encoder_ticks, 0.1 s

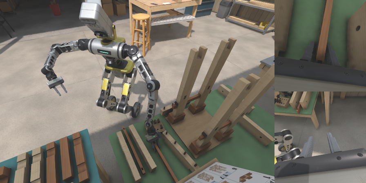R joints 20 76 -30 113 -72 50 -50, 419 -248 314, 32 66 -68, 91 -41 2, 39. L joints 54 47 -120 49 18 -26 129, 476 554 19, 48 47 -74, 71 -71 0, 34. Torso joints 247. Base. Camera 934 563 1077, -67 -24 -71, -33 94 -1
2275,2917,1703,3333,1228,2616,1474,39,2662,2579,681,2601,2258,1751,3511,34,247,0,0,2048

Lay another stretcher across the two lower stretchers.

2275,2917,1703,3333,1228,2616,1474,39,2662,2579,681,2601,2258,1751,3510,0,247,0,0,2048
